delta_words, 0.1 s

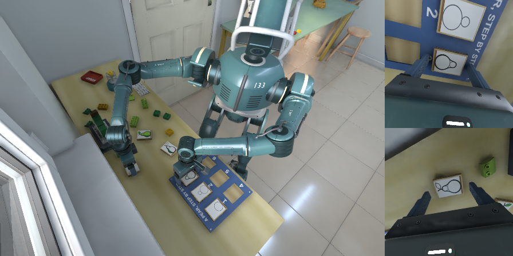R -236 757 401, 1 100 0, -50 0 86, 94. L 19 772 356, 5 100 -7, -77 0 -64, 92. Base. Camera 798, 4 78 63, 100 -5 0

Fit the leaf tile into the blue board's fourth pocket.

R down 15 tipaway 0 L down 1 away 1 tipaway 0 B500500500
